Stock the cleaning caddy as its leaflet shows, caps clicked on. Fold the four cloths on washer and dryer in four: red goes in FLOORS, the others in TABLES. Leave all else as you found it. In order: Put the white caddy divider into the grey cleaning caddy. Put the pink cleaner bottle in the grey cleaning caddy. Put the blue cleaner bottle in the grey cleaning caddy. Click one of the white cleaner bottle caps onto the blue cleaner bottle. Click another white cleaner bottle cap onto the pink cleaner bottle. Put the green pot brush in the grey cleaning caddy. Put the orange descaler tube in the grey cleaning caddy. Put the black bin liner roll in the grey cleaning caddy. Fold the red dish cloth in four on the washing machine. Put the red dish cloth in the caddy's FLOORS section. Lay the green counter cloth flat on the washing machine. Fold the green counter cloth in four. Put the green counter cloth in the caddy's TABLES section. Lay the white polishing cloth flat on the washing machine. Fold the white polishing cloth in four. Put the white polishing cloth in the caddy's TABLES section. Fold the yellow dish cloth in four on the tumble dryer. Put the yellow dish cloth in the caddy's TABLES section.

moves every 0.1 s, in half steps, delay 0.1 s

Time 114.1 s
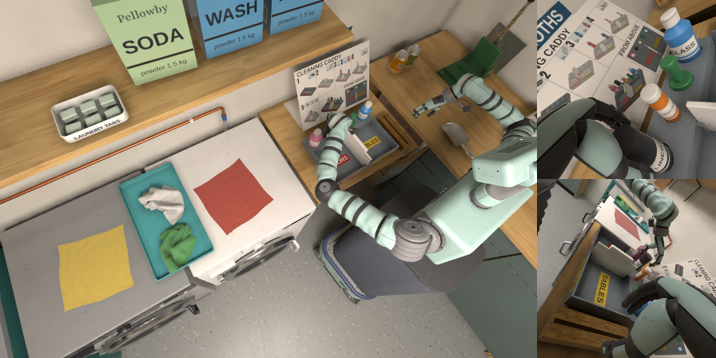C567 R684760440500600500400500490048t512509604i517569605m504570606e766737409 L585780436501600501500501400058t513497605i517426605m503426605e564741341

hold
Lt500499500
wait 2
L499478496
L499458496
L499450496
L501450494
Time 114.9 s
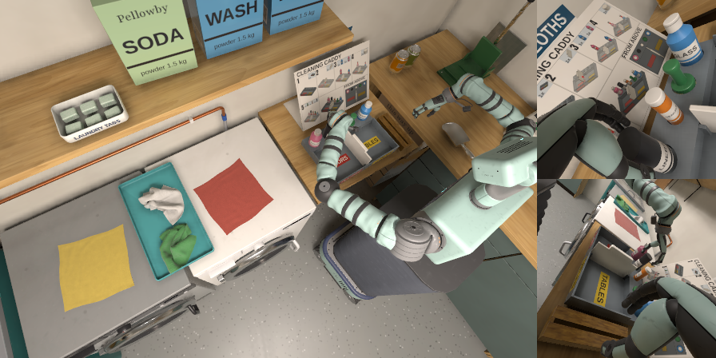C567 R684760440500600500400500490048t512509604i517569605m504570606e766737409 L585776436500600501500501400058t513496605i517425605m503426605e563739341

L500456482
L498460468
L497462462
L494464456500498500500
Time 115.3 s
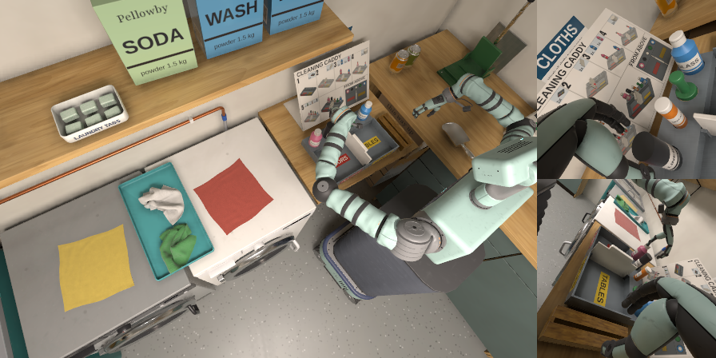C567 R684760440500600500400500490048t512509604i517569605m504570606e766737409 L585767432500600501500501400058t513496605i517425605m503426605e560735339

L479474435500494500500
L462488412500490500500
L454496401498486500500
L454496399498486498500e460500412
